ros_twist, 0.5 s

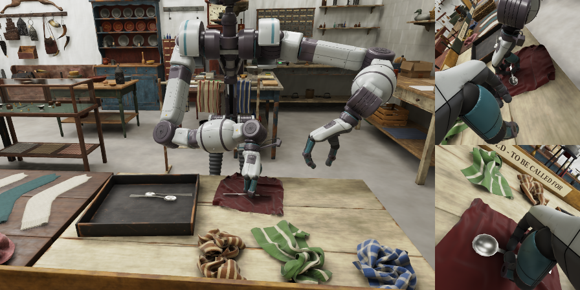R 581 128 809, 2 -1 -100, 98 -20 2, 0, tips 24 50 133, 27 74 135, 9 56 78. L 567 372 955, 1 0 -100, -15 99 0, 41, tips 21 -27 153, 29 -89 155, 6 -88 155. Base. Camera 1575 115 1402, -93 -11 -36, -11 99 -2

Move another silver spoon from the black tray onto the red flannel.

right_twist: {linear: {x: 0.000, y: 0.000, z: 0.000}, angular: {x: 0.00, y: 0.00, z: 0.00}}
right_gripper: {position: 0.009}
right_thumb: {thumb_x: 0.000, thumb_y: -0.022, thumb_z: 0.000}
right_index: {index_x: -0.002, index_y: 0.013, index_z: 0.000}
right_middle: {middle_x: 0.000, middle_y: -0.004, middle_z: 0.023}
left_twist: {linear: {x: 0.000, y: 0.000, z: 0.000}, angular: {x: 0.00, y: 0.00, z: 0.00}}
left_gripper: {position: 0.041}
left_thumb: {thumb_x: 0.000, thumb_y: 0.000, thumb_z: 0.000}
left_index: {index_x: 0.000, index_y: 0.000, index_z: 0.000}
left_middle: {middle_x: 0.000, middle_y: 0.000, middle_z: 0.000}
cmd_vel: {linear: {x: 0.000, y: 0.000}, angular: {z: 0.000}}
